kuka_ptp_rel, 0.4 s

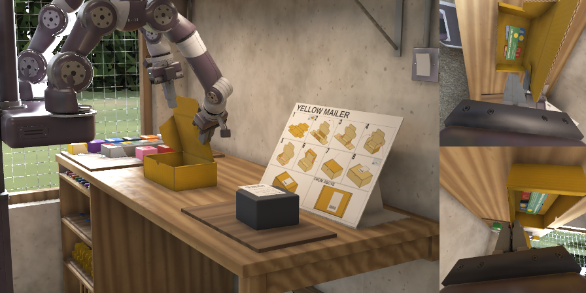R joints 6 30 45 72 64 50 -160, 508 -81 1000, 14 68 -72, -95 -11 -29, 8. L joints -36 28 -6 114 -10 33 -48, 415 -46 1110, 21 -4 -98, 98 -2 21, 0. Torso joints 802. Base. Camera -375 -1799 1316, 47 86 -17, 88 -48 0

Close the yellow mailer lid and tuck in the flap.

R: PTP_REL {A1 0.25, A2 -4.63, A3 5.82, A4 1.88, A5 7.33, A6 -2.93, A7 -11.15}
R: GRIP(4.1)
L: PTP_REL {A1 2.35, A2 1.33, A3 -2.17, A4 -6.75, A5 -0.84, A6 2.58, A7 -2.39}
